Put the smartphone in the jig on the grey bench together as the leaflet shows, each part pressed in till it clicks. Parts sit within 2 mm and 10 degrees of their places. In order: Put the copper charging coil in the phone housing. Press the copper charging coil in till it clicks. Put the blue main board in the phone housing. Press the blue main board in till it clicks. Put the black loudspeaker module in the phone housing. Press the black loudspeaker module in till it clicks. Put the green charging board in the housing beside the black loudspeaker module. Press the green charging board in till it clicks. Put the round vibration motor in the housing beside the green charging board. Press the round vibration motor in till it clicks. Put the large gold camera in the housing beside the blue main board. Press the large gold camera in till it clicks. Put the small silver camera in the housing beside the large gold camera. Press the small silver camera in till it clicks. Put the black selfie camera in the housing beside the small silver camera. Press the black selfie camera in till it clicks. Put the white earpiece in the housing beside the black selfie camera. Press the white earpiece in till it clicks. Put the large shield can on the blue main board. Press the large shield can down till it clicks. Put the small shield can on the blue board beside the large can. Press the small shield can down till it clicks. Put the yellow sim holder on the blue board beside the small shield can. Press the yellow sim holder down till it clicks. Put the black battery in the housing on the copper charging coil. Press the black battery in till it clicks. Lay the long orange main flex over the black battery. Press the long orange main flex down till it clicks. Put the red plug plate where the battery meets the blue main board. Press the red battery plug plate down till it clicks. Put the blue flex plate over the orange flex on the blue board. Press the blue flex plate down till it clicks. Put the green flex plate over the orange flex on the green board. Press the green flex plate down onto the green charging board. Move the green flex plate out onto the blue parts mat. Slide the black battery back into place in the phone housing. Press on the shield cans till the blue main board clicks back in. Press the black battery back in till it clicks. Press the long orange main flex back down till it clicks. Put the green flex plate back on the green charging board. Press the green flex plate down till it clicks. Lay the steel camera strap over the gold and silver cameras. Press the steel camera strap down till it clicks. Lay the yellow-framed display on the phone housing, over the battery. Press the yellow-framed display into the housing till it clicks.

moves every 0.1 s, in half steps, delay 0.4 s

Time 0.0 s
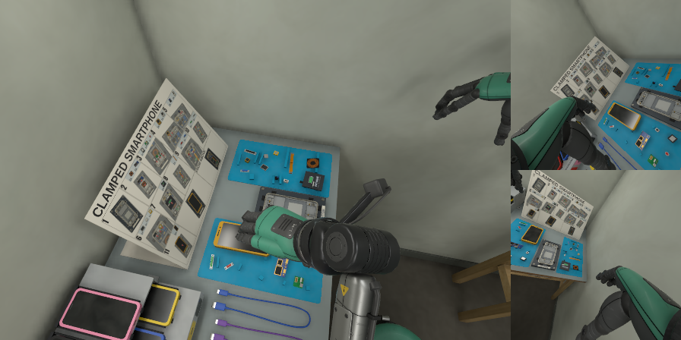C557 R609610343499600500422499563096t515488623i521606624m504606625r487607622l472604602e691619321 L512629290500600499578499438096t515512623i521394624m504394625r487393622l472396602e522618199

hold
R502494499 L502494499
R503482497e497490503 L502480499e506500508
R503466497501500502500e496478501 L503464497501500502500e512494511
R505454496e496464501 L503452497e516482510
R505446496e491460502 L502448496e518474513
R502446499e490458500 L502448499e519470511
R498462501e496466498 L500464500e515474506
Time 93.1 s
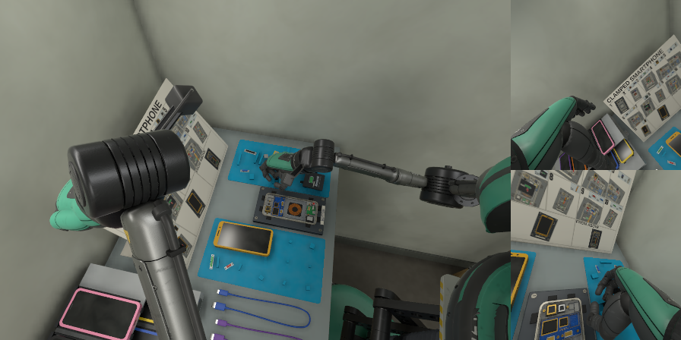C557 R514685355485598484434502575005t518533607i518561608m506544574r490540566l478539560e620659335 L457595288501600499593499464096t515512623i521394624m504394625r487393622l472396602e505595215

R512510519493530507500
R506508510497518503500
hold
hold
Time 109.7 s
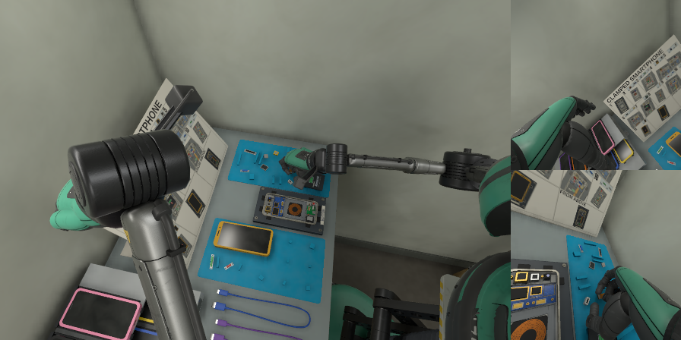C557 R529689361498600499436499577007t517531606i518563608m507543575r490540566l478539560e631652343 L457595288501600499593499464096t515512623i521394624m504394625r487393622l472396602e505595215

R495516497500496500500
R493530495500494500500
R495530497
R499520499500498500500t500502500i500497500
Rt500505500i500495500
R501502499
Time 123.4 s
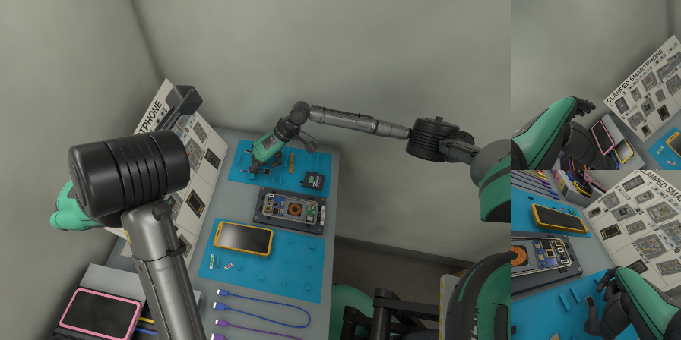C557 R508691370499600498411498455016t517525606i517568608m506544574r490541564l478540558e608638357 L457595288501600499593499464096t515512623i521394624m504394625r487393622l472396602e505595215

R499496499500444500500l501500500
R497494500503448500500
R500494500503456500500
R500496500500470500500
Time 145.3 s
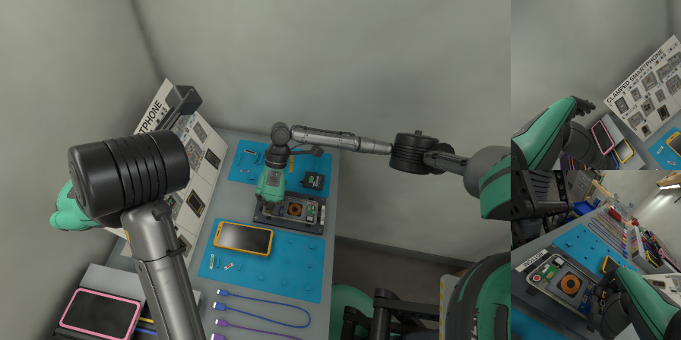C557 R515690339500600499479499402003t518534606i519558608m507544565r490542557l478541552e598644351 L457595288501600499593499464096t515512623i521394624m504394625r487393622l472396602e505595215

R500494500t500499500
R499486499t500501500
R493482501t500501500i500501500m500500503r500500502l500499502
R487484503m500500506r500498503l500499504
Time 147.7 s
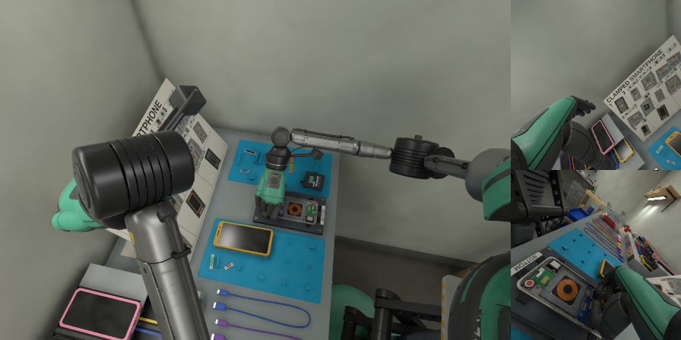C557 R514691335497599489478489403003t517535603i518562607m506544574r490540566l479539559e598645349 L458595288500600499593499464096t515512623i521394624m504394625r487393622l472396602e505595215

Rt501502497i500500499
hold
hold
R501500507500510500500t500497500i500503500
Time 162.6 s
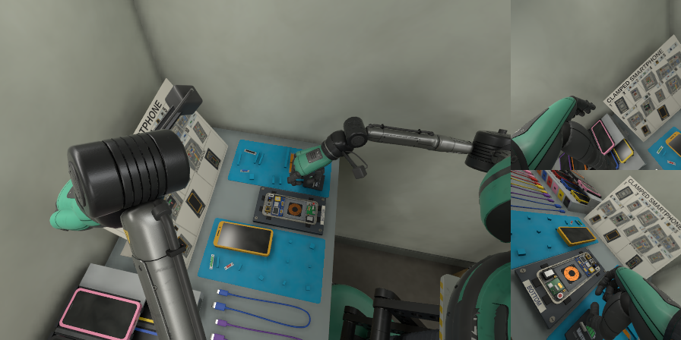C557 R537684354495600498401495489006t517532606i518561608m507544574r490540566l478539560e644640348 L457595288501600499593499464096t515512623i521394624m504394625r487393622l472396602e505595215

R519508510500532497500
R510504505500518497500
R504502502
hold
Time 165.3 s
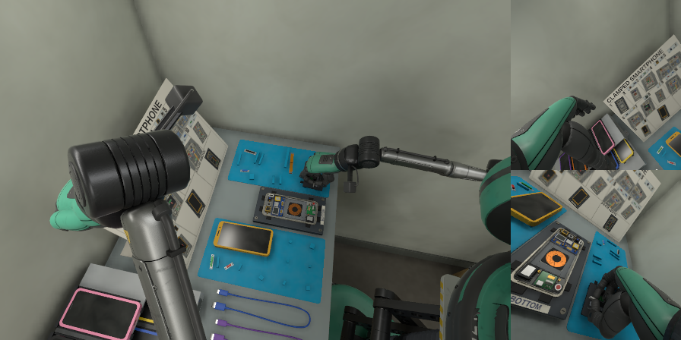C557 R545693359498600499408499540000t518538606i520552607m507544573r490540565l479539559e652649333 L457595288501600499593499464096t515512623i521394624m504394625r487393622l472396602e505595215

R492470488m500500497r500500497l500500498
R482460473500498500500m500500497r500500497l500500498
R467466454500496500500
R456480438500494500500m500500497r499501498l500501498
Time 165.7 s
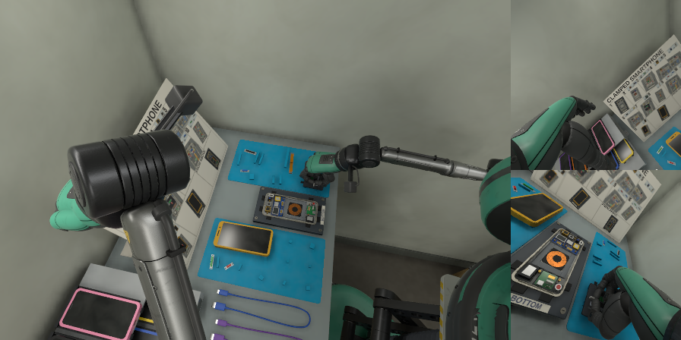C557 R545692358498600499408499539000t518538606i520552608m507544569r491540561l479540555e652648333 L457595288501600499593499464096t515512623i521394624m504394625r487393622l472396602e505595215

R452492430500494500500
R455498431500494500500
R459508438m500501498r500501499l500501499
R465516448499496501500
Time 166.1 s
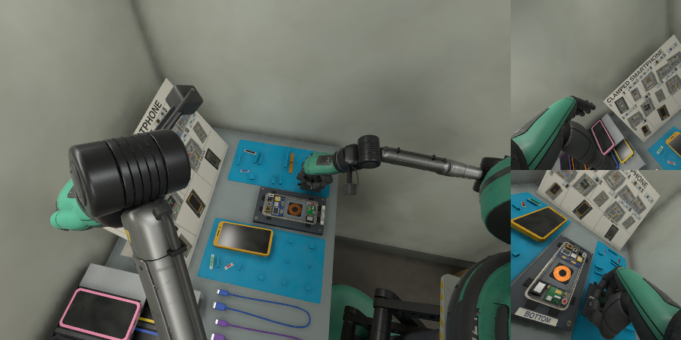C557 R541685351498600499407499537000t518538606i520552608m507544566r491540558l479540553e649649335 L457595288501600499593499464096t515512623i521394624m504394625r487393622l472396602e505595215

R477518465499496501500
R487512479i503483487r500502499
R495506491
hold
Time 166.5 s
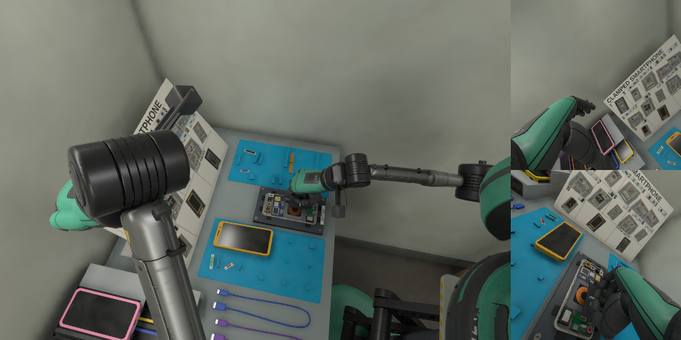C557 R531686337499600499406499534000t518538606i520552608m507545563r490541557l478541551e639654335 L457595288501600499593499464096t515512623i521394624m504394625r487393622l472396602e505595215

hold
hold
hold
R500506500
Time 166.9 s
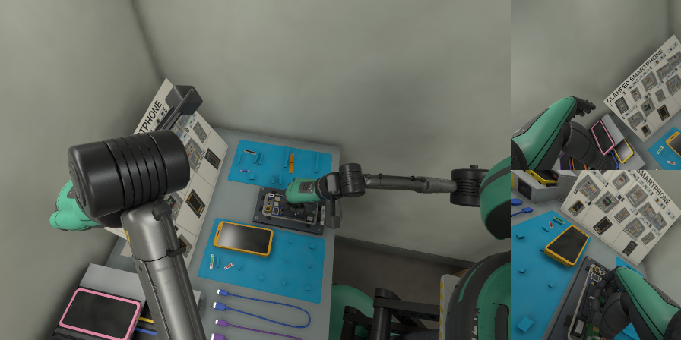C557 R528688333498600498405499533000t518538606i520551608m507545563r490543556l478541551e636657333 L457595288501600499593499464096t515512623i521394624m504394625r487393622l472396602e505595215

R500512497
R500514497
R499508499t502514492i503487490
R501504499t501505498i501495497
R501504499t500499500i500501500
Rt500498500
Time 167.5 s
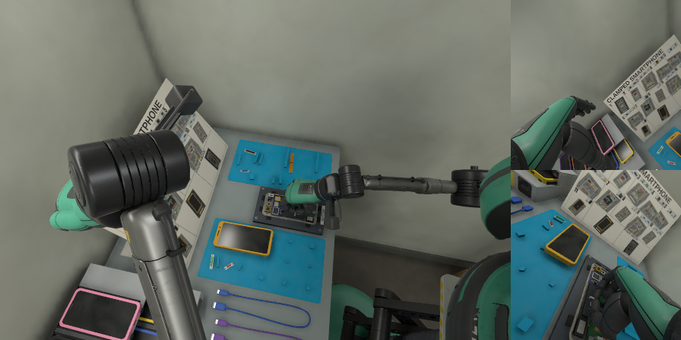C557 R528690333498600498405499533000t518538606i520552608m507545563r490543556l478541551e636657333 L457595288501600499593499464096t515512623i521394624m504394625r487393622l472396602e505595215

Rt500498500i499502500
Rt500497500i499503501
Rt501496500i500505501
hold
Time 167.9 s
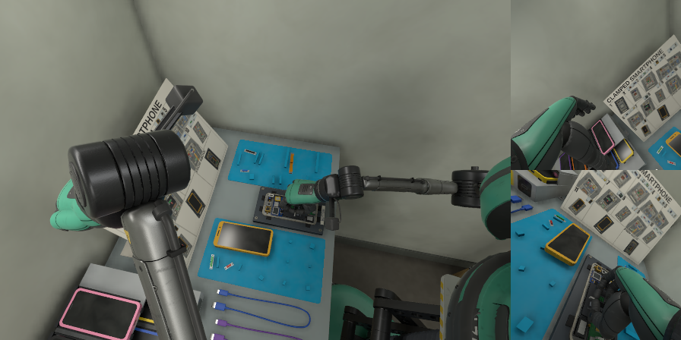C557 R528690333498600498405498533000t518537606i520552608m507545563r490543556l478541551e637657333 L457595288501600499593499464096t515512623i521394624m504394625r487393622l472396602e505595215

Rt500498500i500505501
R500494500i500504502
R500488500
R501484507t500501500i499503501m500499502r500499501l500499501
R505486512t500503500i499501499m500499505r500499502l501498503
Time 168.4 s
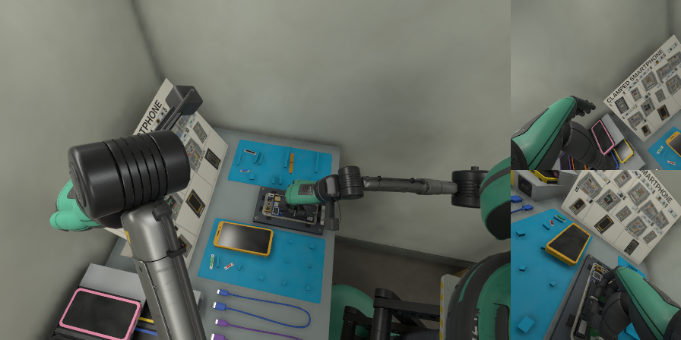C557 R528691333498600498405498533002t518533606i520555607m507545563r490543556l478541551e637657333 L457595288501600499593499464096t515512623i521394624m504394625r487393622l472396602e505595215

R504490510i499500499m500500506r500498506l500498505
Rm500500506r500499504
Rm500500506l500500502
Rm500499504r500498503l501500502
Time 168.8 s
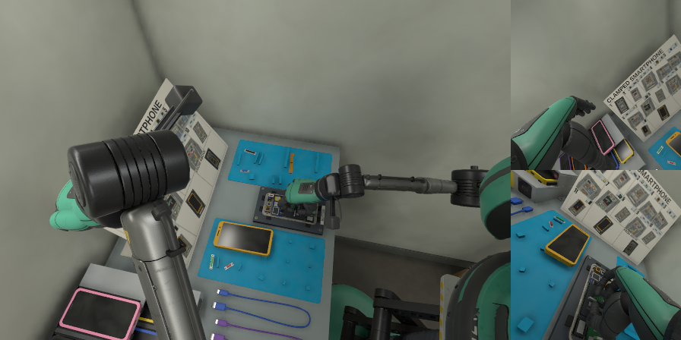C557 R528689334498600498405499533004t518533606i519559609m507545563r490543556l478541551e636657333 L457595288501600499593499464096t515512623i521394624m504394625r487393622l472396602e505595215

R499502501501500501500t500500501m500499503r500498503
R490506509504500510500r500499503
R481512514506500519500r500500502l500500502
R485516510506500516500
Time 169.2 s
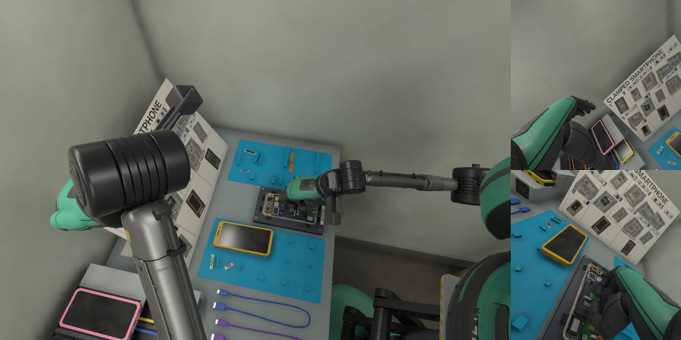C557 R529688335498600498405499533002t518535606i518559608m507544571r490541561l478539556e637656334 L457595288501600499593499464096t515512623i521394624m504394625r487393622l472396602e505595215

R493518504r500501501l500500502
R499520501r500501501
R500526500
R500532500
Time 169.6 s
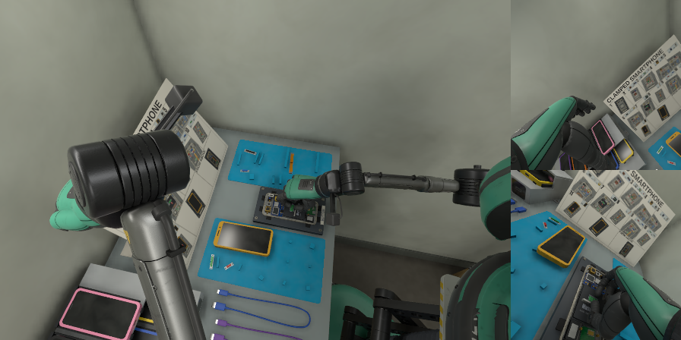C557 R526689337491600501406492533001t518535607i518559608m507543573r490539564l479539558e638656333 L457595288501600499593499464096t515512623i521394624m504394625r487393622l472396602e505595215

R499536501t500501501i500497499
R499536501t501505500i501493498m500500498r500500498l500500498
R499532501t502510497i502489495m500500497r500500497l501500497
R498512504t503511497i502490495m500500497
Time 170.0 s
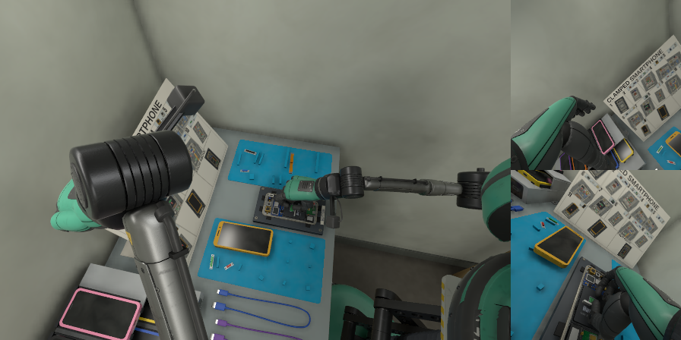C557 R526691337487599502406487532000t517536604i518559607m507543574r490540566l479539560e639657331 L458594288500600499593499464096t515512623i521394624m504394625r487393622l472396602e505595215

R497486505t503509499i501496498m500500497r500500497l501501497
R495468510t501496504i498508504m499500502r500500502l500500502
R501458510l500500502
R505470506m500501504l500500503
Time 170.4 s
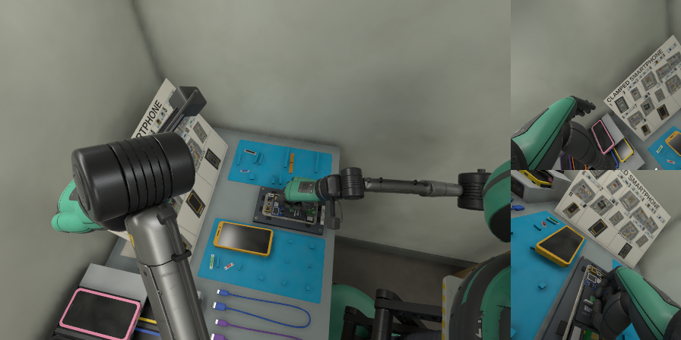C557 R526691337488599502406488532000t516537602i519553605m507543572r490540564l479539558e639657331 L458594287500600500593500464096t515512623i521394624m504394625r487393622l472396602e505595215

Rm500500502r499500502
R501498499l500500501
Rm500500501r500500501
R499500501500502500500t500498500i500502500
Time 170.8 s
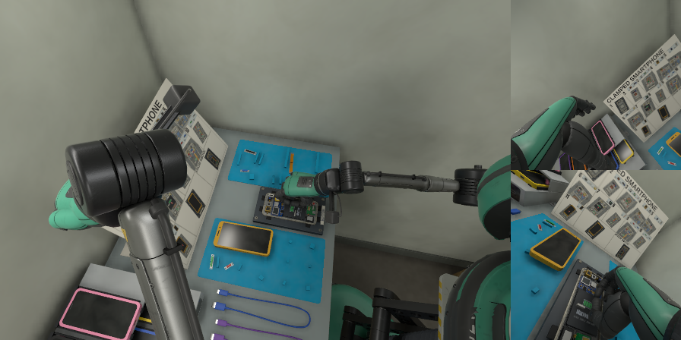C557 R525687339489599502406489532000t518538605i519557607m506543572r491540564l479539558e638656333 L457595288501600499593499464096t515512623i521394624m504394625r487393622l472396602e505595215

R501498510500512500500
R504496520499522499500t500498500i500502500
R506498534497536497500
R507498544499548496500
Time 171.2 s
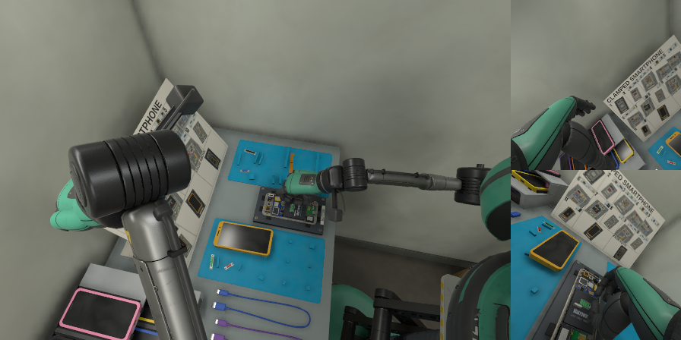C557 R526685339488599502406488532001t518535606i518559608m506543574r490540566l479539560e639656334 L457595288501600499593499464096t515512623i521394624m504394625r487393622l472396602e505595215

R507498550499554496500
R507500550497556497500
R508500552497556497500
R508498552499556496500
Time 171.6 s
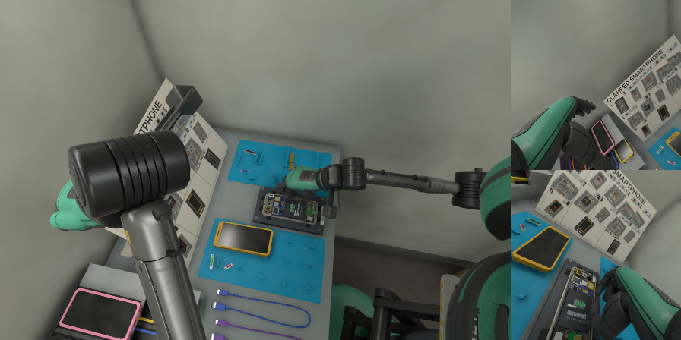C557 R527685343490599502412490547004t518533606i518561608m506543574r490540566l479539560e637658331 L457595288501600499593499464096t515512623i521394624m504394625r487393622l472396602e505595215

R508498552499556496500
R507500550499556499500
R505500551497556500500
R505500551496554498500
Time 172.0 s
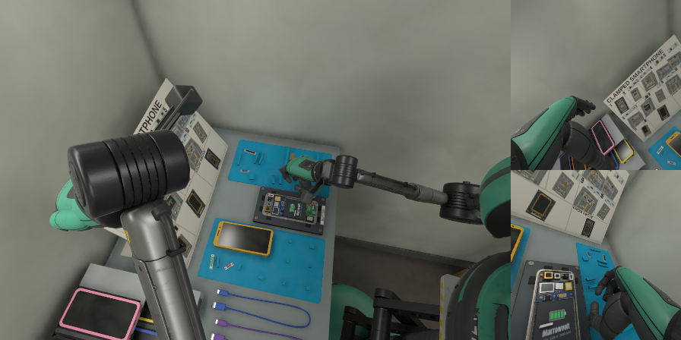C557 R528685354493600503437494577004t518533606i518561608m506543574r490540566l479539560e629663325 L457595288501600499593499464096t515512623i521394624m504394625r487393622l472396602e505595215

R507502550497554497500e445500504
R508506549499554499500e446496505
R509512546497550500500e452496503
R505516539497542500500
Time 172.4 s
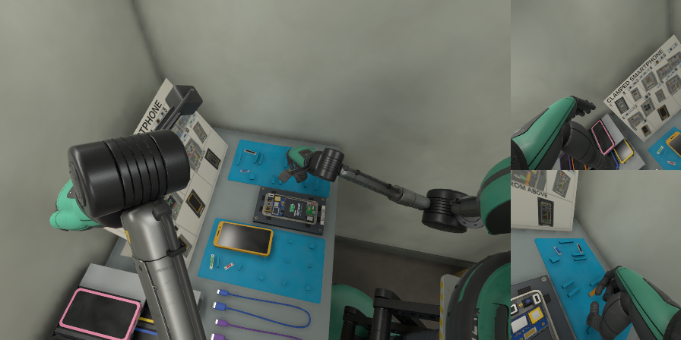C557 R530685365496600503473497596004t518533606i518561608m506543574r490540566l479539560e618665322 L457595288501600499593499464096t515512623i521394624m504394625r487393622l472396602e505595215

R503514524499528499500
R502508514500514500500
R502504506500506500500
hold
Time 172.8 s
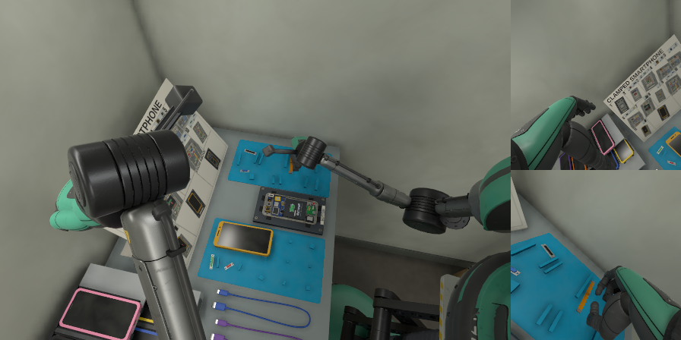C557 R531686375498600500512500599004t518533606i518561608m506543574r490540566l479539560e607665322 L457595288501600499593499464096t515512623i521394624m504394625r487393622l472396602e505595215

hold
hold
hold
R494516500
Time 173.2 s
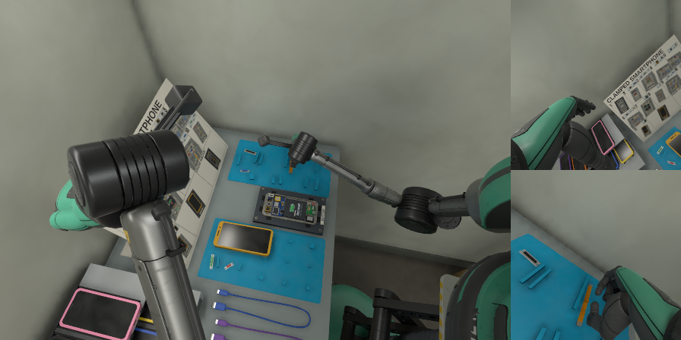C557 R532689379498600500525501597004t518533606i518561608m506543574r490540566l479539560e603664322 L457595288501600499593499464096t515512623i521394624m504394625r487393622l472396602e505595215

R490530501
R493530501
R497520500t500503500i500497500
Rt500505500i500495500
hold
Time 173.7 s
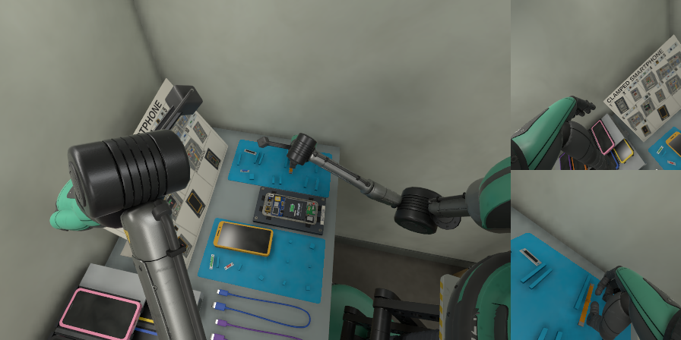C557 R531691378498600500526501597004t518533606i518561608m506543574r490540566l479539560e603664322 L457595288501600499593499464096t515512623i521394624m504394625r487393622l472396602e505595215

Ri501495500
Ri501495500
Rt500501500i501495500
Rt500502500
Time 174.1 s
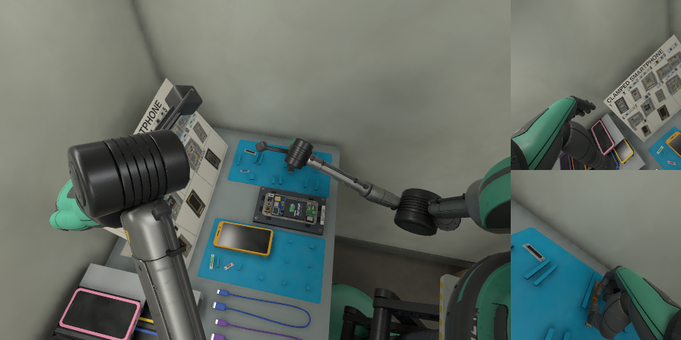C557 R530695379498600500525501597000t518536606i518558608m506543574r490540566l479539560e602665321 L457595288501600499593499464096t515512623i521394624m504394625r487393622l472396602e505595215

R500500500t500500499i500499499
Rt500503497i500497497m500500498r500500498l500500499
Rt501506496i501494496m500500497r500500497l500500497
R500498500m500500497l501500497
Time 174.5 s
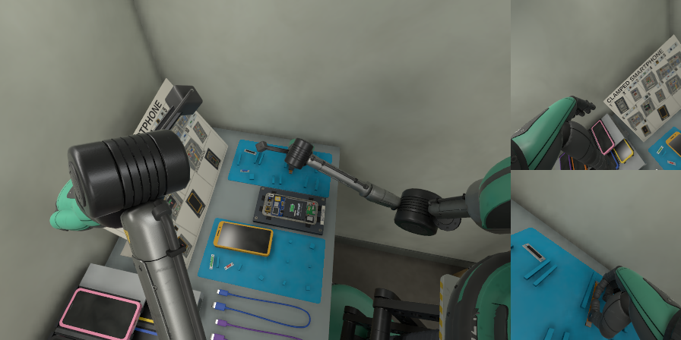C557 R530694379498600500525501597000t518538607i519553608m506543574r490540566l479539560e602665321 L457595288501600499593499464096t515512623i521394624m504394625r487393622l472396602e505595215

R500492500m500500497r500500497
R500486500t501507497i501494497m500500497r500500497l501501498
R500478500m500500497l500500498
R501474499500498500500m500500497r500500497l500500498
R501470492500490500500i501493496m500500497l500500498
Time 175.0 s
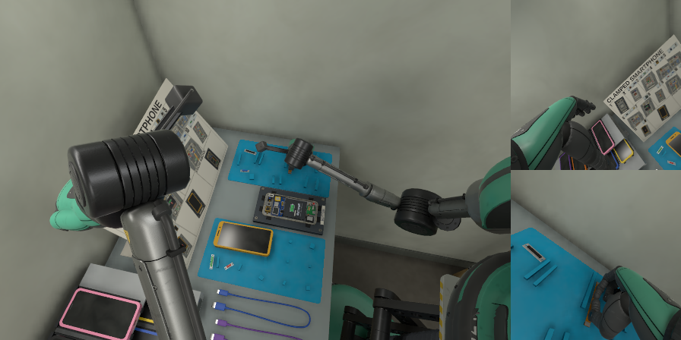C557 R530695379498600500525501597000t518538606i519552608m506544572r490540564l479539557e602665321 L457595288501600499593499464096t515512623i521394624m504394625r487393622l472396602e505595215

R500470479500478500500m500500497r500500497l500501498
R499474466500462500500
R500480455500450500500m500500497r499501498l500501498e552504505
R500488449500444500500
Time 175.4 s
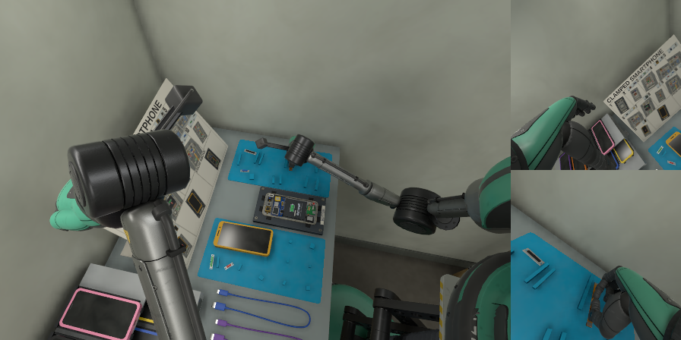C557 R530690379498600500525501597000t518539606i520552608m507544568r491540561l479540555e602664322 L457595288501600499593499464096t515512623i521394624m504394625r487393622l472396602e505595215

R497496449500444500500
R499500450500444500500m500501499r500502499l500501499
R499500450500444500500
R499500450499444501500
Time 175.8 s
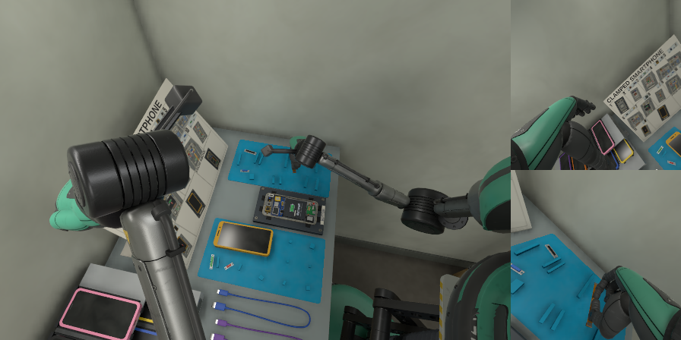C557 R530685372498600500500500600000t518538606i520552608m507544565r490540558l479541553e609665322 L457595288501600499593499464096t515512623i521394624m504394625r487393622l472396602e505595215

R497498449499444501500
R497498449499444501500
R499500450500444500500e544482523
R499502450500444500500e539480527
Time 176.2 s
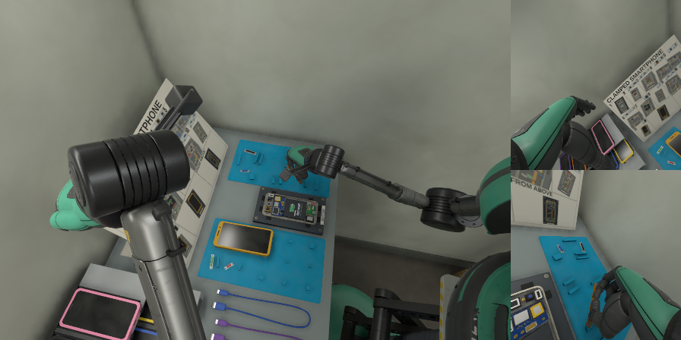C557 R530685361499600500460499592000t518538606i520552608m507544563r490542556l478542551e621665323 L457595288501600499593499464096t515512623i521394624m504394625r487393622l472396602e505595215

R499506450499446501500e532480525
R499512453497450500500
R498514462499458501500
R499510474499472501500
